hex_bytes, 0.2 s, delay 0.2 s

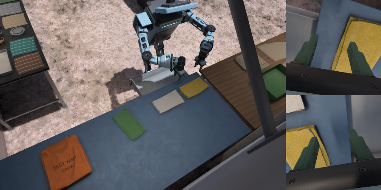R 413 1401 1160, 2 100 -3, -55 4 84, 54. L 632 1393 1283, 3 100 -3, 55 -4 -83, 54. Base. Camera 2323, 5 83 56, 100 -6 0

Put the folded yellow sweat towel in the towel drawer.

7786E092D7AF7FF7FC8307E28CB92982A8017F8836800800800
